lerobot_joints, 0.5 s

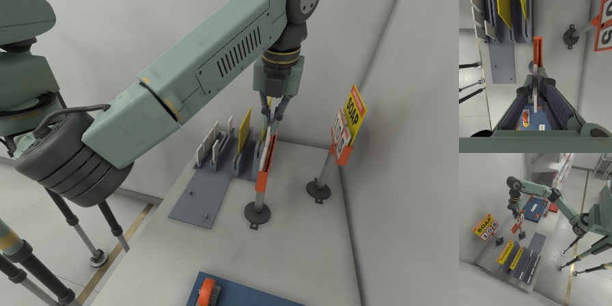R joints 31 109 -65 76 -68 107 -32, 748 140 318, 1 21 -98, 100 -3 0, 6. Torso joints 620. Base. Camera 760 -304 562, -19 77 -61, 97 25 2
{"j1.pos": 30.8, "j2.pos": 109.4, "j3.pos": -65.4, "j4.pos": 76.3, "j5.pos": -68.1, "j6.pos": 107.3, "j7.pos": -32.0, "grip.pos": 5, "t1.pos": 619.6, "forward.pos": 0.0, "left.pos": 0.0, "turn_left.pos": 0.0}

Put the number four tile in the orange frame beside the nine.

{"j1.pos": 32.5, "j2.pos": 106.2, "j3.pos": -66.9, "j4.pos": 81.3, "j5.pos": -69.6, "j6.pos": 104.3, "j7.pos": -30.8, "grip.pos": 0, "t1.pos": 619.6, "forward.pos": -0.1, "left.pos": 0.0, "turn_left.pos": 0.0}
